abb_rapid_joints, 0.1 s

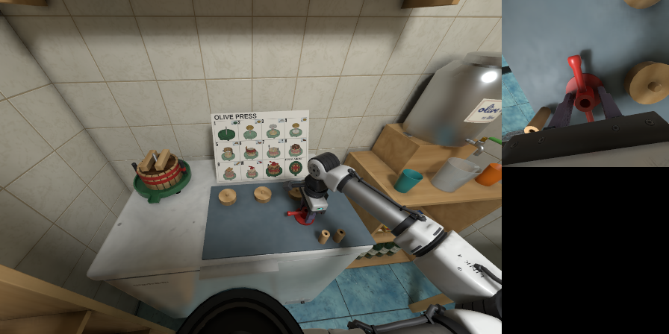R joints 98 92 -88 120 93 -91 -65, 569 -256 30, 0 0 -100, 100 -5 0, 46. Torso joints 602. Base. Head -8 41. Camera 254 -12 552, 75 -11 -65, -14 -99 0
MoveAbsJ [98.1,92.1,-87.8,120.4,93.1,-91.0,-65.0], vmax, fine, tool0;
g_MoveTo 45.9;
Set_torso [601.9];
Set_base [0.0,0.0,0.0];
Set_head [-8.0,40.9];

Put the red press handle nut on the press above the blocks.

g_MoveTo 5.9;
